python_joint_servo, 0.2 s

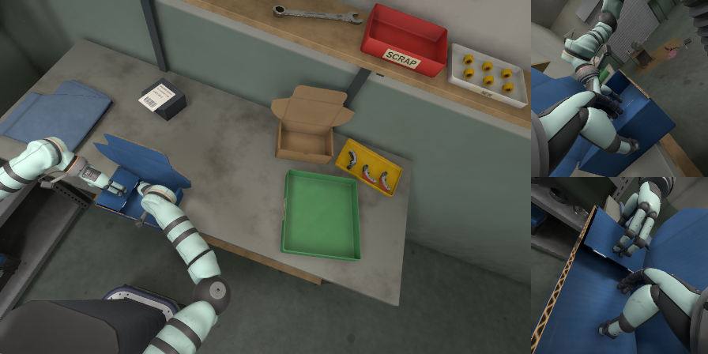R joints 65 34 -60 84 84 -61 13, 540 -11 865, 1 1 -100, 50 87 1, 62, tips 11 2 105, 18 77 105, 4 77 105. L joints 48 35 -28 84 115 -89 -28, 512 93 901, 1 -21 -98, -2 98 -21, 50, tips 13 -10 105, 18 -71 105, 3 -73 106. Torso joints 250. Base. Camera 336 -354 1757, 43 0 -90, 30 -94 15
right.servo_j([1.129, 0.593, -1.039, 1.465, 1.465, -1.065, 0.231])
right.gripper.move(0.062)
right.move_thumb(0.011, 0.002, 0.105)
right.move_index(0.018, 0.077, 0.105)
right.move_middle(0.004, 0.077, 0.105)
left.servo_j([0.841, 0.604, -0.491, 1.466, 2.009, -1.561, -0.494])
left.gripper.move(0.050)
left.move_thumb(0.013, -0.010, 0.105)
left.move_index(0.018, -0.071, 0.105)
left.move_middle(0.003, -0.073, 0.106)
torso.move(0.250)
base.move(0.000, 0.000, 0.000)

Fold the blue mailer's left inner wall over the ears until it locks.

right.servo_j([1.117, 0.583, -1.046, 1.442, 1.466, -1.057, 0.208])
right.gripper.move(0.063)
right.move_thumb(0.014, 0.002, 0.104)
right.move_middle(0.005, 0.080, 0.107)
left.servo_j([0.884, 0.601, -0.544, 1.436, 1.980, -1.599, -0.467])
left.gripper.move(0.045)
left.move_thumb(0.013, -0.013, 0.104)
left.move_index(0.018, -0.067, 0.105)
left.move_middle(0.003, -0.071, 0.105)
torso.move(0.249)
